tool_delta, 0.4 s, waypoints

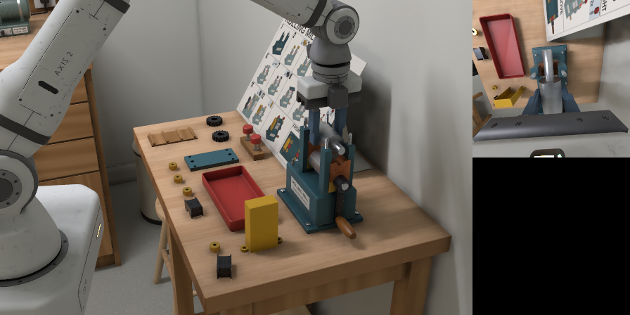R 159 525 1001, -1 100 0, 95 1 32, 40. Base. Camera 1551, -1 49 87, 100 3 0

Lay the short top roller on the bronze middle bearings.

R499499508501501500490 B500500500
